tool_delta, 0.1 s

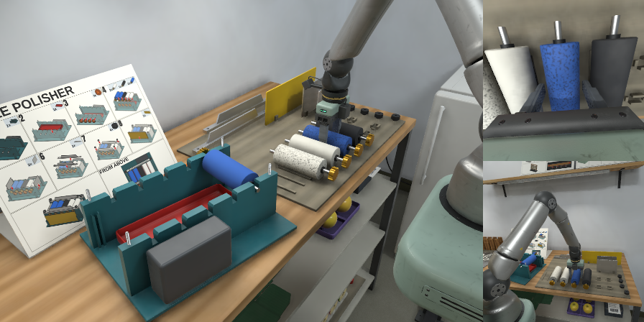R 249 546 1024, 1 100 0, 61 0 79, 66. Base. Camera 1408, 0 52 86, 100 0 0

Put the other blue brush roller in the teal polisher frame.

R500500500500500501500 B500500500
